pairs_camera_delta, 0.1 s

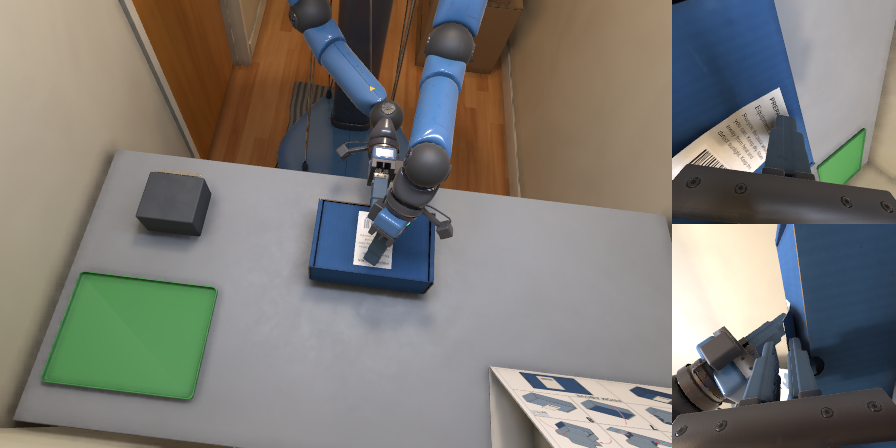R 84 -29 888, -13 94 -33, -3 33 94, 14. L 73 64 853, -36 73 58, -49 39 -78, 0. Base. Camera 896, 5 -41 -91

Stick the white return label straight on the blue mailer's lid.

R: position x=-19 y=-23 z=+4 rotation rx=+2.3 ry=+0.2 rz=+0.0 grip=+16 | L: position x=+0 y=+2 z=+3 rotation rx=+0.2 ry=+0.1 rz=+0.0 grip=+1
